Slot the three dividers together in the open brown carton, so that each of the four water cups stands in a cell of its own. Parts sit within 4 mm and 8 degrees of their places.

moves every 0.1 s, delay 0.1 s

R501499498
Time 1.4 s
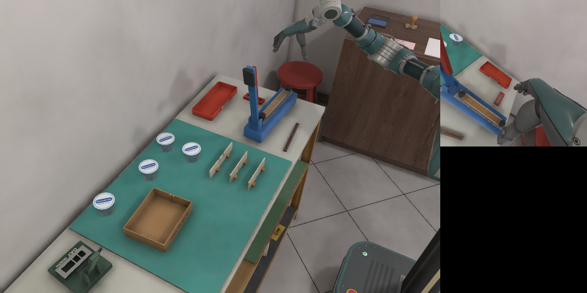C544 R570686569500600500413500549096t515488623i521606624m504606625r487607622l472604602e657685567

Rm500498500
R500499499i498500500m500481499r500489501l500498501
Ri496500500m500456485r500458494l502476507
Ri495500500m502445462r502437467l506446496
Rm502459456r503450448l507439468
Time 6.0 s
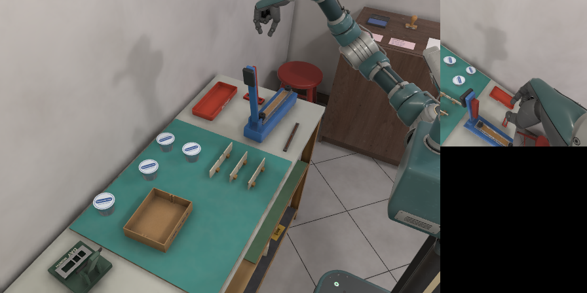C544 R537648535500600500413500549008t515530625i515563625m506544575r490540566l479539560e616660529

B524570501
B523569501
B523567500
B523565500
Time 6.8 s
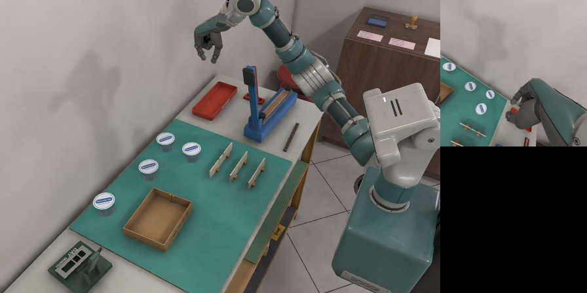C544 R493648495500600500412500548008t515530625i515563625m506544575r490540566l479539560e572660489

B515543500
B513537500
B510531500
B508524500
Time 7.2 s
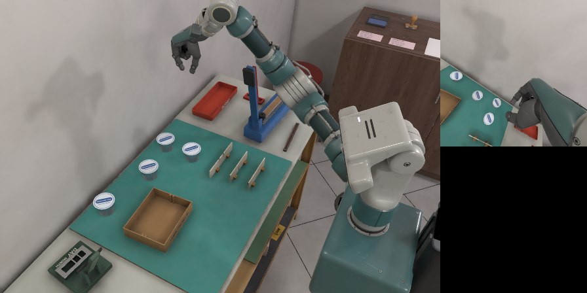C544 R480648482500600500412500548008t515530625i515563625m506544575r490540566l479539560e557661475

B505516501
B503508501
hold
hold
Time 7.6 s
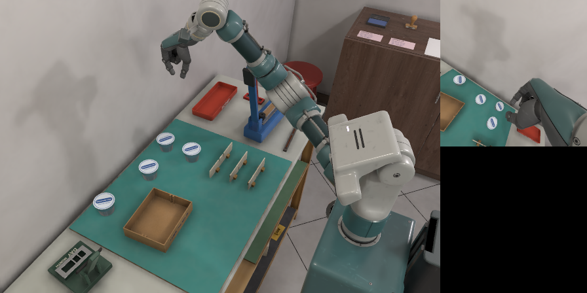C544 R475648478500600500412500548008t515530625i515563625m506544575r490540566l479539560e551661470

hold
hold
hold
R504510500e513504507
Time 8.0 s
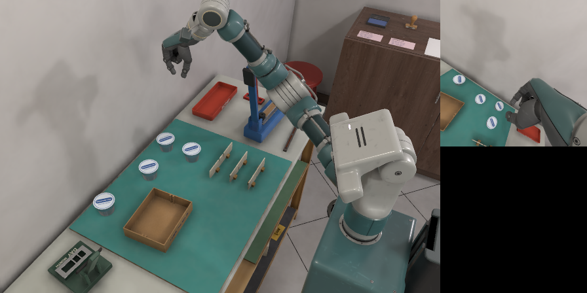C544 R475648478500600500412500548008t515530625i515563625m506544575r490540566l479539560e551660470

R509524504e523513513
R515538508500500501500
R517546509
R518551509500500501500
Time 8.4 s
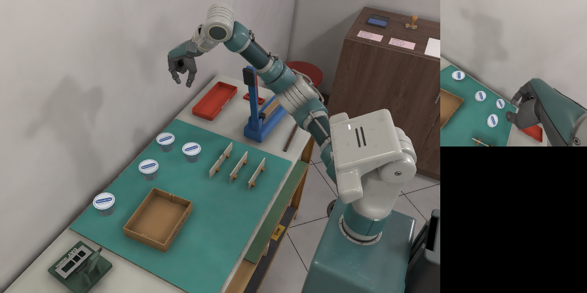C544 R479660481499600500412499548008t515530625i515563625m506544575r490540566l479539560e559666474

R518551509501500501500
R518552509
R519552509500500501500
R519552509500500501500
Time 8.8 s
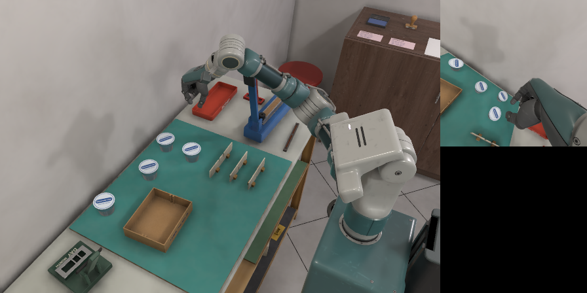C544 R486682485498600501412498548008t515530625i515563625m506544575r490540566l479539560e574680479

R518552510
R518552510501500501500
R518552510
R519551509500500501500
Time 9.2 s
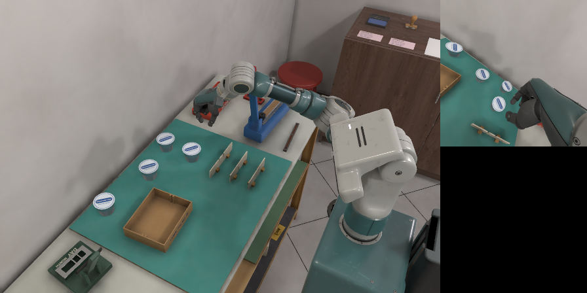C544 R494705490497600502412496548008t515530625i515563625m506544575r490540566l479539560e591689479

R518551509500501501500
R517549509
R516545509501500501500
R512534506
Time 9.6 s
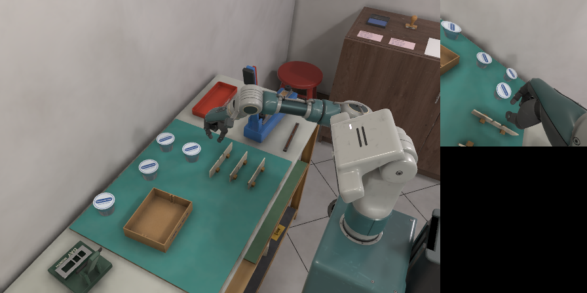C544 R501726494496600502413495549008t515530625i515563625m506544575r490540566l479539560e605691477

R508522503
R504510501
hold
hold
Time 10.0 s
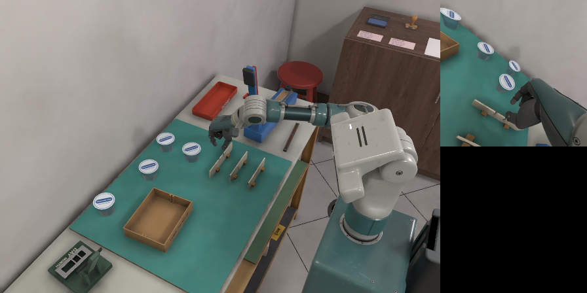C544 R504734496495600503413495548008t515530625i515563625m506544575r490540566l479539560e610691476

hold
hold
hold
hold
R500499499
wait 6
R503509498500500501500
R505521498t500502500i500499500
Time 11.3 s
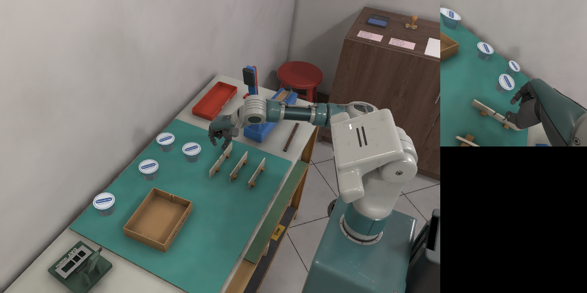C544 R504734496495600503413494548008t515530625i515563625m506544575r490540566l479539560e610691476

R506529498t501506499i501495499m500500498r500500499l500500499
R505530498t500502500i500498500m500499500r499500500l501500500
R503525498
R501519498m500500501
